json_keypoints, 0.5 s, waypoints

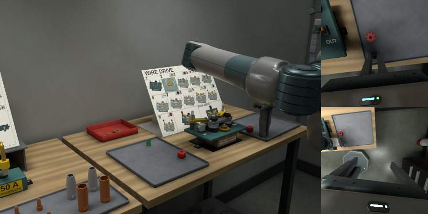R 433 -350 321, 0 0 -100, 0 -100 0, 128. L 461 -78 20, 0 0 -100, 22 -98 0, 17. Base. Camera -433 881 499, 85 -44 -29, -46 -89 1
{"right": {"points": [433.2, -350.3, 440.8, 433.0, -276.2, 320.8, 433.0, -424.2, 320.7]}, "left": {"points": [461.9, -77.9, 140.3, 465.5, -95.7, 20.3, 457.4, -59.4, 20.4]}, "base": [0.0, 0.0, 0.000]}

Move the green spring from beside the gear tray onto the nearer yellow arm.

{"right": {"points": [433.6, -350.2, 440.5, 433.3, -276.2, 320.6, 433.5, -424.2, 320.5]}, "left": {"points": [492.5, -43.7, 211.0, 494.5, -53.4, 91.0, 490.1, -33.6, 91.0]}}
